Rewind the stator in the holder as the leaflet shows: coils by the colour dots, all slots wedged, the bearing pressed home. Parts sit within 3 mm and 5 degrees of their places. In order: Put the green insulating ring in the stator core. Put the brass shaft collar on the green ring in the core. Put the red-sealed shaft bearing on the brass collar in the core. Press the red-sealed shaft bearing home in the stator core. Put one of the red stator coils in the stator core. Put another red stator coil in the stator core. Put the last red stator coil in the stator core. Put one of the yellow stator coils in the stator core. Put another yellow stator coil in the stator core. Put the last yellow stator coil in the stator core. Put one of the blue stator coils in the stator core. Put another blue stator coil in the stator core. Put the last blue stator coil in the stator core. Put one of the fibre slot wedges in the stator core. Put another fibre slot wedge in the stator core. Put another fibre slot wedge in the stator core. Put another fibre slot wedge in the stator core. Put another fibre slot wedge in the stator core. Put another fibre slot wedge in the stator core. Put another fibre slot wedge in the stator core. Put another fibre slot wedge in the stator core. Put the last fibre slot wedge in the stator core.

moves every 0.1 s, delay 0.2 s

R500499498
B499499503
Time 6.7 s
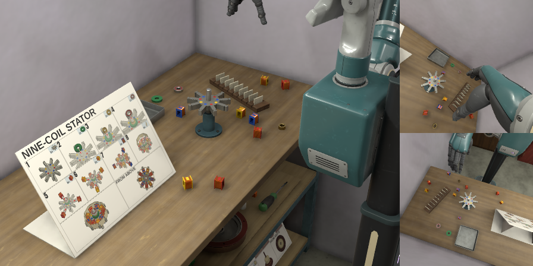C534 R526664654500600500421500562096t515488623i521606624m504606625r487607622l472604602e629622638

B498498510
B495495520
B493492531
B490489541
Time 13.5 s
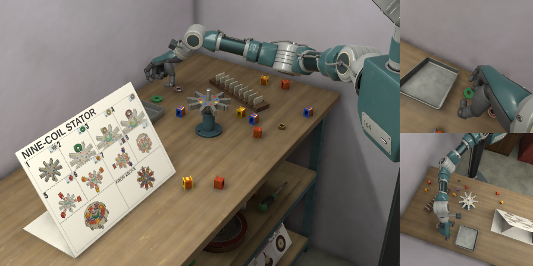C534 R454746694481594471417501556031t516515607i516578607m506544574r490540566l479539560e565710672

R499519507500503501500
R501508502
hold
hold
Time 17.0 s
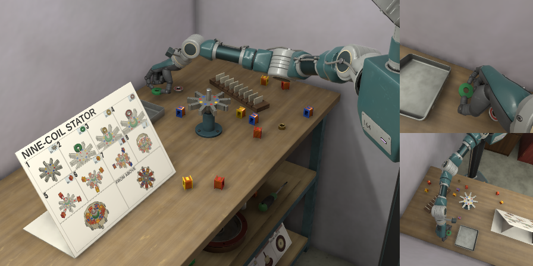C534 R453755700478593471421500561021t517522607i517571608m506545564r490542557l478541552e561713669

hold
hold
R502498498e499496501
R502493498m500500501r500500501l500500501e499491501
R502485499e498486499
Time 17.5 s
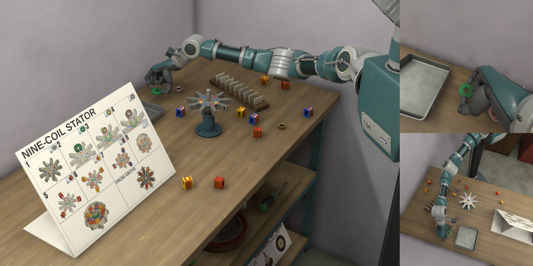C534 R453755700478593471421500561020t517522607i517571608m506544567r490541559l479540554e561713669

R502478500e497481498
R502474499e498478499
R502473499e498477500
R502475499e498479499
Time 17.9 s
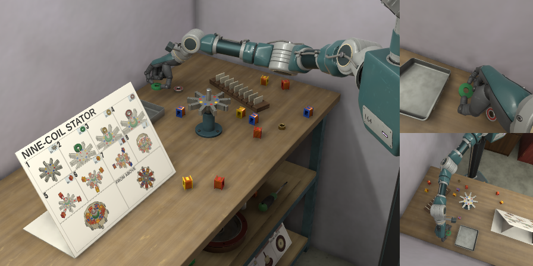C534 R453748700478593471421500561020t517522607i517571608m506544567r490541560l478540555e561708669

R502479499e497481498
R502481499e497482497
R502480499e497481498
R502479499e497481498
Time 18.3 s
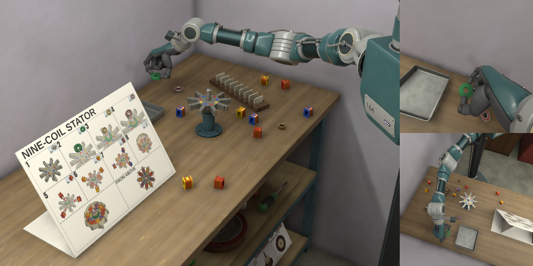C534 R453739700478593471421500561020t517522607i517571608m506544567r490541560l478540555e561699670

R502479498e498480498
R502478498e497479498
R502477499e497478498
R502478499e497479498
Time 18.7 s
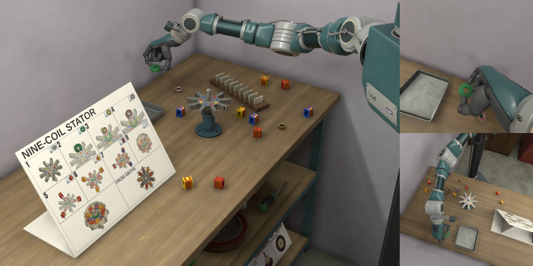C534 R453731700478593471421500561020t517522607i517571608m506544567r490541560l478540555e561691670

R502478499e497479498
R503479499e497479498
R503482499e497480497
R502489499e497487497
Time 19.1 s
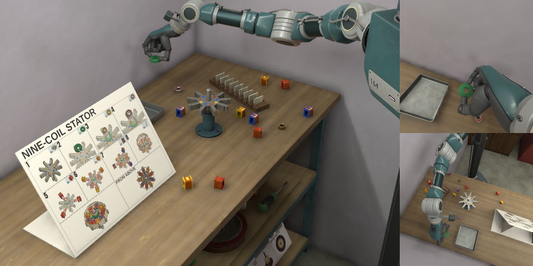C534 R453722700478593471421500561020t517522607i517571608m506544567r490541560l478540555e561682669

R502496499
hold
R502498499
hold
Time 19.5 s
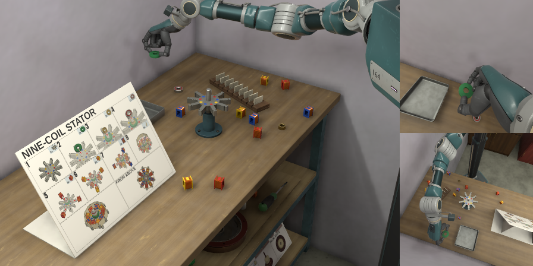C534 R453718700478593471421500561020t517522607i517571608m506544567r490541560l478540555e561676669

hold
R506498492500496500500
R510498484500492500500
R515498475500488500500
R519498468500485500500
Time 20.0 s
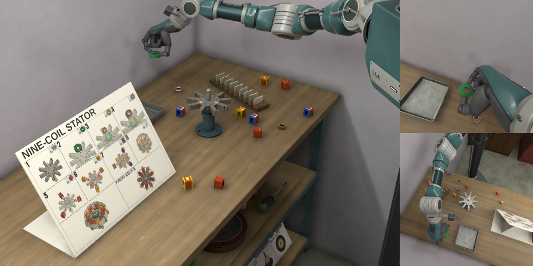C534 R453718699479593471420500560020t517522607i517571608m506544567r490541560l478540555e562676670

R524499465500482500500
R527500465499481500500
R530500466499480500500t499503499
R531500467499480500500i501496499m500500499r500501499l501500499
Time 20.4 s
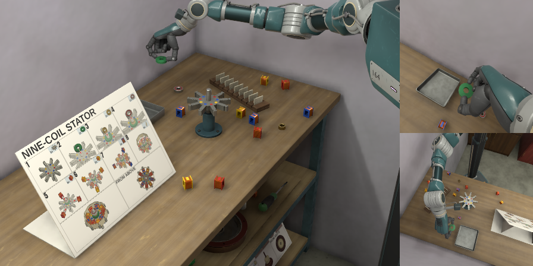C534 R460718687485593467409500542020t517522607i517571608m506544567r490541560l478540555e571678673

R532500468499480500500t500504498m500501498r500501498
R532501468499480500500i501495498l500501498
R533501468499480500500m500501498r500501497
R533500469499480500500m500500498l500501498
